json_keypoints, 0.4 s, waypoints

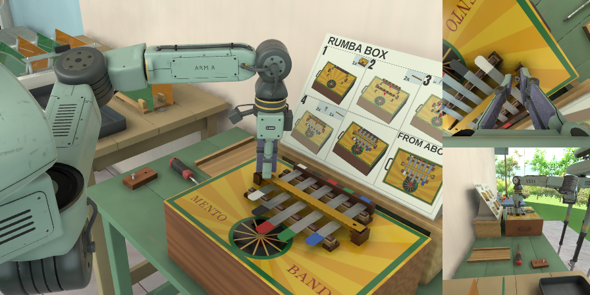R 725 54 206, 0 0 -100, 69 73 0, 15. Base. Camera 105 -510 737, 57 66 -50, 75 -66 0
{"arm": {"points": [725.6, 53.8, 326.0, 713.2, 40.8, 206.1, 737.4, 66.4, 206.0]}, "base": [0.0, 0.0, 0.000]}

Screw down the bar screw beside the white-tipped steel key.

{"arm": {"points": [725.8, 54.6, 325.8, 715.4, 53.7, 205.8, 735.6, 55.7, 205.8]}, "base": [0.1, 0.1, 0.000]}
